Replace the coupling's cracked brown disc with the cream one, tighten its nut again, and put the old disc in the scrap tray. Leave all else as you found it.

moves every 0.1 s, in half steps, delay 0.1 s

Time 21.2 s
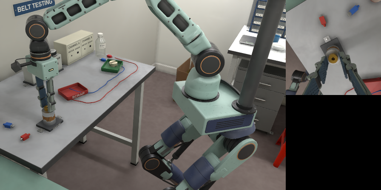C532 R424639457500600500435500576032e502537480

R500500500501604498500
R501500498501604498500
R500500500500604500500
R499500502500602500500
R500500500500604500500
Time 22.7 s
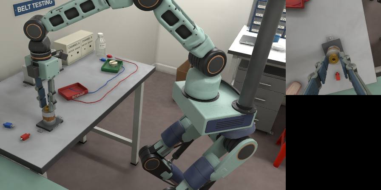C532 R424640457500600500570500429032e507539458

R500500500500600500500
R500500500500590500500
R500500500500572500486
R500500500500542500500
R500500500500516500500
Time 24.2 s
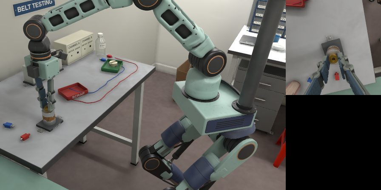C532 R424640457500600500596500472023e506538462

R499500502500396500500
R501500503500394500500
R501500503500394500500
R501502503500396500500
R501502503500396500500
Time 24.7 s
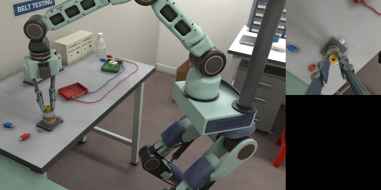C532 R424639457500600500576500565023e504537469

R501502503500396500500
R501502503500396500500
R501502503500394500500
R501502503500396500500
R501502503500396500500
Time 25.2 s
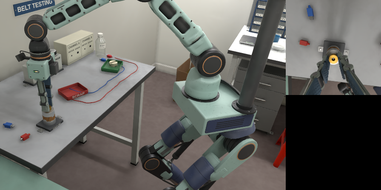C532 R424639457500600500487500599023e503537476

R501502503500396500500
R501502503500398500500
R501502503500394500500
R501502503500396500500
R501502503500398500500
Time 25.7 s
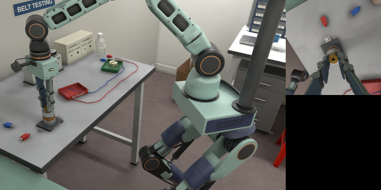C532 R424639457500600500410500543023e502538483

R501502503500396500500
R501502503500394500500
R501502503500394500500
R501502503500394500500e492512531
R501502503500394500500
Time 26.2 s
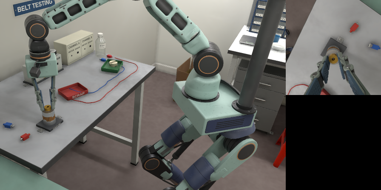C532 R424639457500600500415500447023e499541490

R501502503500396500500
R501502503499398502500
R501502503499396502500
R502502501500398500500
R500502500500414500500
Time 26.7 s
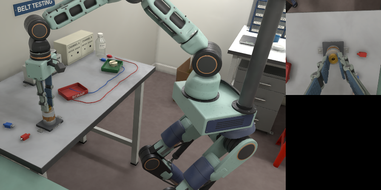C532 R424639457499600500496500400023e498544496

R500502500500434500500
R500502500500464500500
R502502501500488500500
hold
hold
